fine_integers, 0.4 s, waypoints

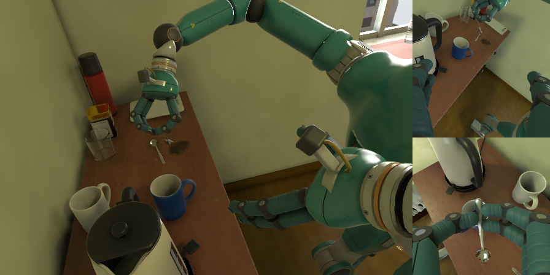R 571 -218 220, 36 60 -71, 85 -53 -3, 2, tips 0 -11 130, 12 8 130, -12 7 131. L 402 71 311, 28 -83 -48, -82 -47 34, 126, tips 0 75 145, 12 -74 147, -12 -74 147. Camera 530 325 583, -12 -80 -59, -97 23 -11
57080,-21847,21953,-22784,-12378,-9134,221,0,-1150,12953,1152,820,13009,-1151,743,13100,40171,7089,31080,20026,-9052,8898,12610,0,7515,14544,1151,-7410,14652,-1152,-7410,14652

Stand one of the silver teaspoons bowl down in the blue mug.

59193,-13902,21662,-20301,-11655,-12080,40,0,-859,12758,1152,677,12946,-1151,473,12962,40172,7086,31094,20026,-9051,8899,12610,0,7515,14543,1152,-7410,14652,-1152,-7410,14652
